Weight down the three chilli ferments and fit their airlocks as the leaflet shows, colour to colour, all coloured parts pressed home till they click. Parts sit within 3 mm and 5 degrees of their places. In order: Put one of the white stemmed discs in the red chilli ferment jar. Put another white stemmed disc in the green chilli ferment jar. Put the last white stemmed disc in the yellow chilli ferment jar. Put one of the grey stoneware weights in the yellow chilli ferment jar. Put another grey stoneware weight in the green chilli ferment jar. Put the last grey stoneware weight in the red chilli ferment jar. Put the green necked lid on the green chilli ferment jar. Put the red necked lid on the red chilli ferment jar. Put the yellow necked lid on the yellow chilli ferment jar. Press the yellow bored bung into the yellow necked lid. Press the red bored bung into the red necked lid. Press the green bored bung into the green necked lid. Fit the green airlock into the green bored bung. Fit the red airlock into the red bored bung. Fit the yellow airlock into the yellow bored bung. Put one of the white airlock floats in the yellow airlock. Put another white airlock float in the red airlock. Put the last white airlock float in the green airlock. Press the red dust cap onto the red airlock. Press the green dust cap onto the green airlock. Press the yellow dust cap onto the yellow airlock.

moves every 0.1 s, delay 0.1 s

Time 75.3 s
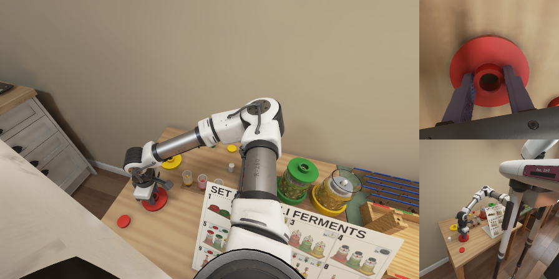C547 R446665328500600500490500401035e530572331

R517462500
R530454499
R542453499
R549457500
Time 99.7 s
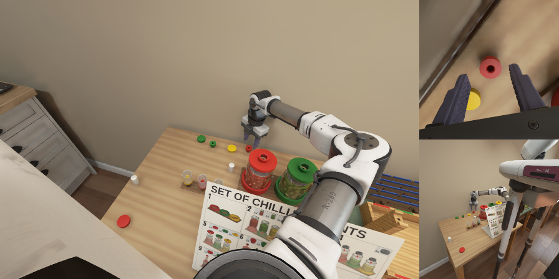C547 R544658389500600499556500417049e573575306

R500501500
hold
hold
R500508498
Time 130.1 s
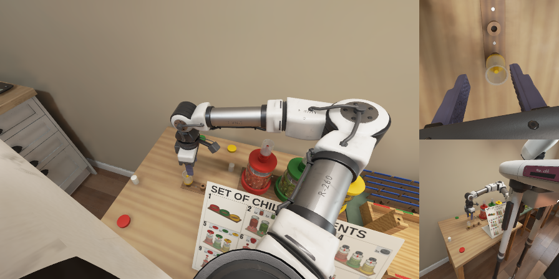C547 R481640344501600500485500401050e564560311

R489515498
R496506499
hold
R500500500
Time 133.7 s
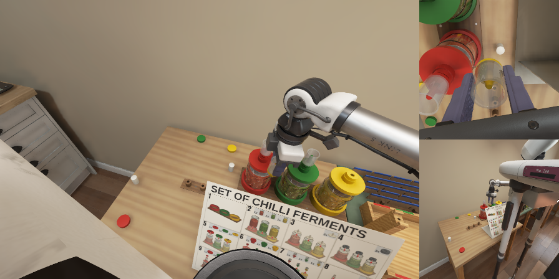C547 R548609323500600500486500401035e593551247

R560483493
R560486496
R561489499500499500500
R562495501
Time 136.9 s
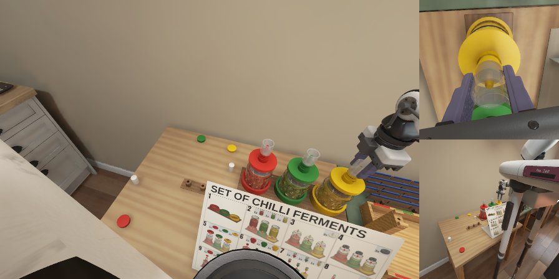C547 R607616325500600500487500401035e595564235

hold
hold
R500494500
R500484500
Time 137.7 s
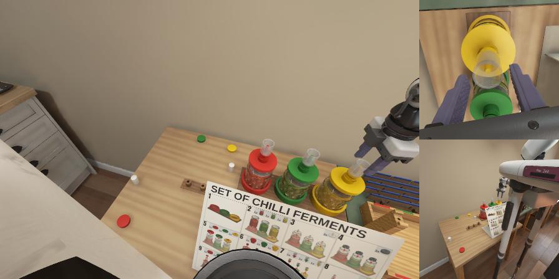C547 R606607324500600500487500401050e595560235

R464500487500496500500
R452508484500492500500
R444516484499488500490
R441522486499486501500
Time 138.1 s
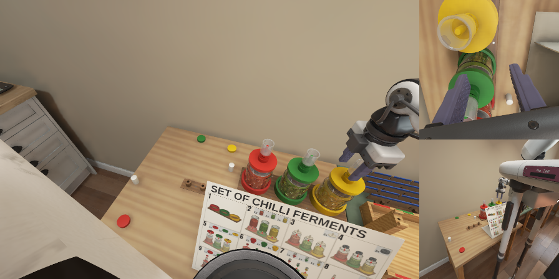C547 R589608319501600500495501400050e594559230

R442527490500484501500
R444532494500483501500
R447537498499483500500
R449540501500484500500
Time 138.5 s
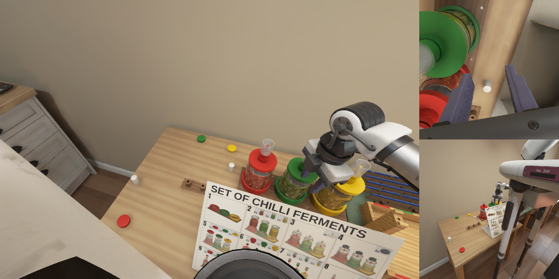C547 R565620315500600500519500402040e594563229

R452543504500485501500
R454545506500487501500
R459544507500490500500
R465540507500494500500
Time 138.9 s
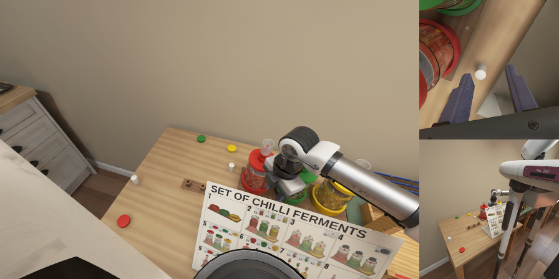C547 R545638317500600500538500408040e597571241

R475533506
R485525504
R492516502
R497507501e500508502
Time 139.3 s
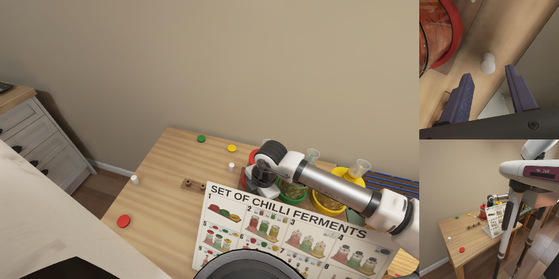C547 R536651319500600500541499409040e597578253

hold
hold
hold
Re500491501
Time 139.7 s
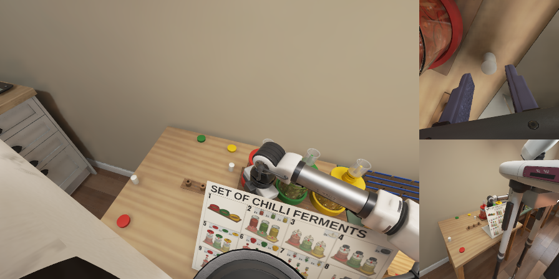C547 R535651319500600500541500409040e597580254

Re499472505
R499500500500499500500e496458510
Re494453510
R500500500e491456511
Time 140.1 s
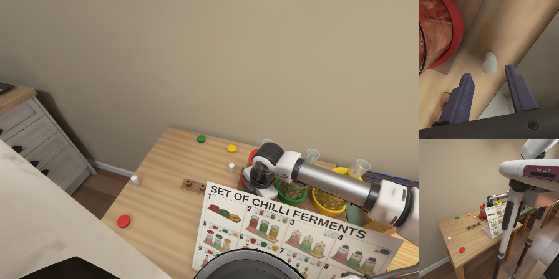C547 R535652319500600500542500409040e596570256

Re488455512
Re486456512
Re483459513
Re481461514
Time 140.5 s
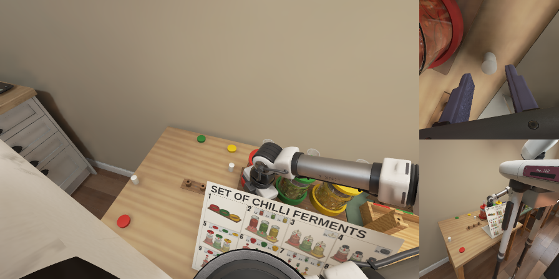C547 R535652319500600500542500409040e591551262

Re479463514
R499499501e478465514
Re482473511
hold
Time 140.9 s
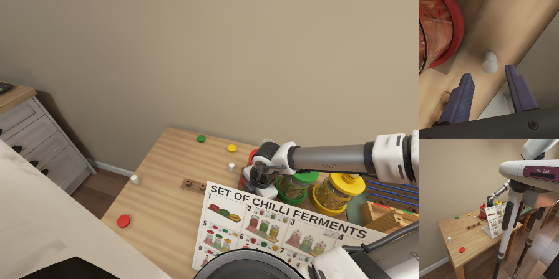C547 R535652319500600500542500409040e582535268

hold
hold
R500511499e507512502
R499520498e515526503
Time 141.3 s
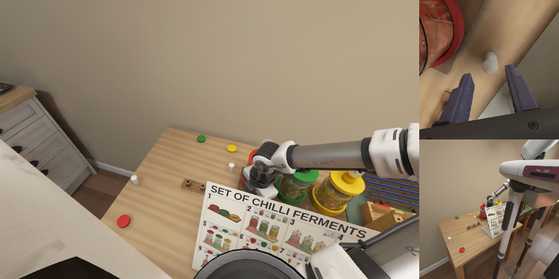C547 R535652319500600500542500409040e580532269

R499523499e518534502
R500519500500500500479e516532500
R500511500e510520499
R500504500
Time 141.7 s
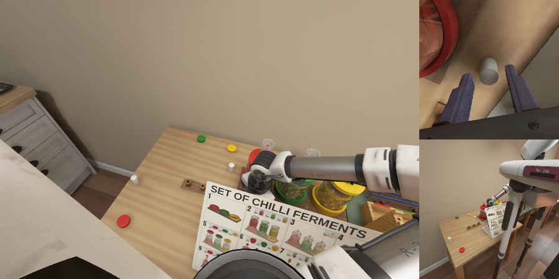C547 R535661319500600499542500409040e586545270

hold
R500500500
hold
R500498500
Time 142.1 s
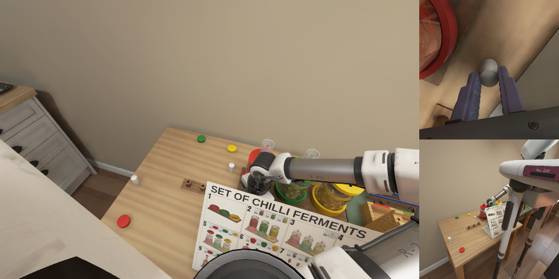C547 R535661319500600500542500409022e587547270

R500488500e503500490
R502475500500500500495e507500478
R509460499e512506461
R517449499e516517450
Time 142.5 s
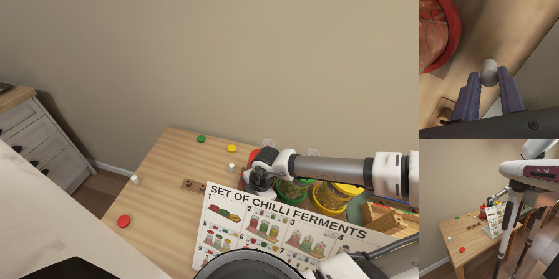C547 R536654319500600500542500409022e588547266

R527445499500501500500e512514448
R536446500e507512453
R542450500499505500500e502504460
R547454500499510500500
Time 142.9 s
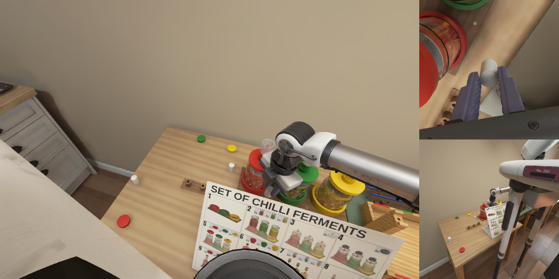C547 R548631319500600501541501409022e593552245

R551457501500513500500
R552459501500515500500e497498477
R554462502500517500500e500506484
R556465503499518500500
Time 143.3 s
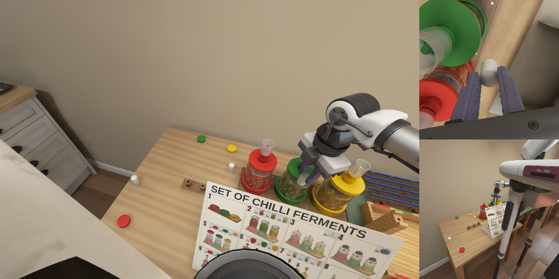C547 R569613319500600501522501402022e592550232

R557467505499518500500
R556469506500517499500
R553474508500514499500
R548481509500511499500
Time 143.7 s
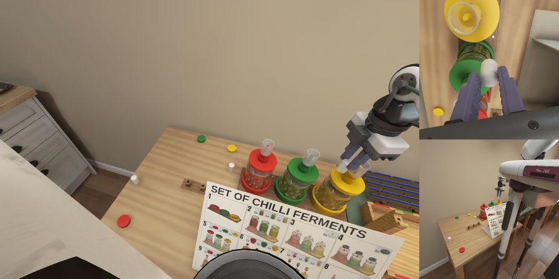C547 R590601321499600500499500400022e591548231

R536492508500507499500
R524502507500504499500
R513512504
R505518502500501500500
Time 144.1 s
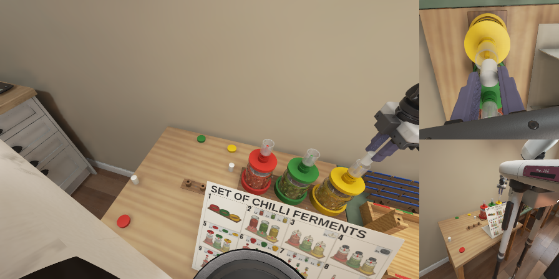C547 R607597324500600500487500401022e591547235

R500520500
R500517500
R500511500
hold
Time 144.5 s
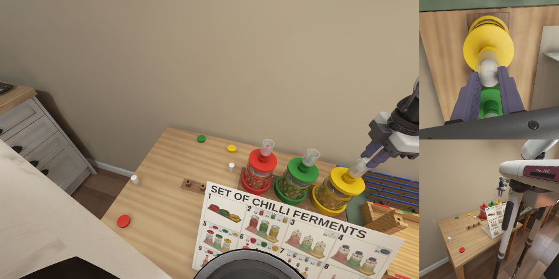C547 R607605324500600500487500401022e592551235

hold
hold
R500502500
R500504501
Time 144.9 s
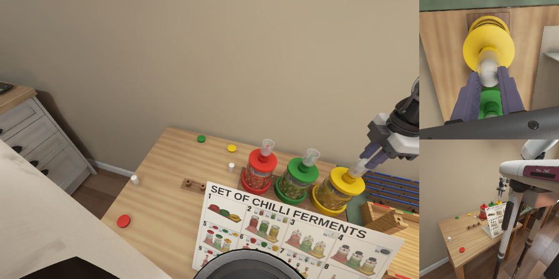C547 R607605325500600500487500401022e592552235

R500505501
R500505501
hold
R500501500500500500512
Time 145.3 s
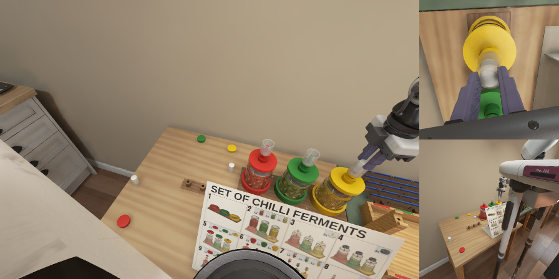C547 R607607325500600500487500401022e593552236

hold
hold
hold
hold
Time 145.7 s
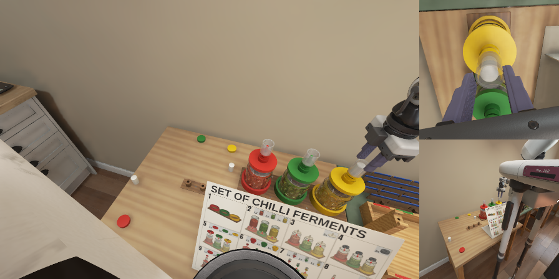C547 R607607325500600500487500401034e593552236

R500496500
R499493500
R499494500
hold
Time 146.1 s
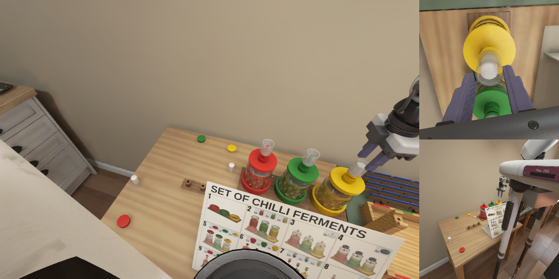C547 R607606325500600500487500401034e593552236

hold
hold
R489496499501500500506
R476493498
